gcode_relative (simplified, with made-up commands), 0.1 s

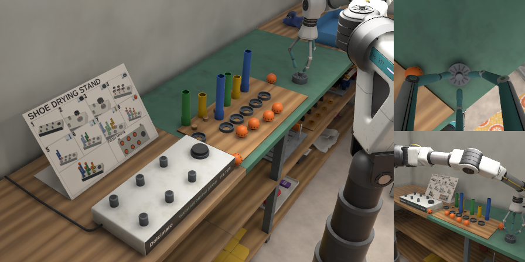R -111 -848 894, 0 0 -100, -88 47 0, 45, tips 0 -29 199, 25 15 199, -25 15 199. Base. Camera 578 773 1742, -10 -80 -58, -99 12 1

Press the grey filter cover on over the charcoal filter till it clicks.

G91 G1 X-0.2 Y-1.0 Z-6.6 A0.0 B0.0 C0.0 S36.8
M100 (thumb) 0.0 1.0 0.0
